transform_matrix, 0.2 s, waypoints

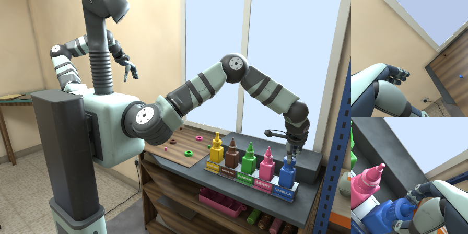R 486 -514 156, 0 1 -100, 100 8 0, 35, tips 12 14 104, 20 62 105, 5 61 105, -8 36 47. L 440 330 394, 0 0 -100, -99 -17 0, 81, tips 13 10 103, 18 -89 104, 3 -89 105, -11 -90 102. Base. Camera -377 -681 593, 72 61 -32, 64 -77 -2
right matrix: -0.077 0.997 -0.003 0.486 0.997 0.077 0.007 -0.514 0.007 -0.003 -1.000 0.156; gripper: 0.035; thumb: 0.012 0.014 0.104; index: 0.020 0.062 0.105; middle: 0.005 0.061 0.105; ring: -0.008 0.036 0.047
left matrix: 0.169 -0.986 0.000 0.440 -0.986 -0.169 0.004 0.330 -0.004 -0.001 -1.000 0.394; gripper: 0.081; thumb: 0.013 0.010 0.103; index: 0.018 -0.089 0.104; middle: 0.003 -0.089 0.105; ring: -0.011 -0.090 0.102
base: 0.000 0.000 0.000

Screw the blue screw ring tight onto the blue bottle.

right matrix: 0.402 0.916 -0.003 0.485 0.916 -0.402 0.002 -0.514 0.001 -0.003 -1.000 0.155; gripper: 0.020; thumb: 0.015 0.033 0.101; index: 0.019 0.054 0.104; middle: 0.005 0.054 0.103; ring: -0.008 0.036 0.046
left matrix: 0.169 -0.986 -0.001 0.441 -0.986 -0.169 0.002 0.331 -0.002 0.000 -1.000 0.394
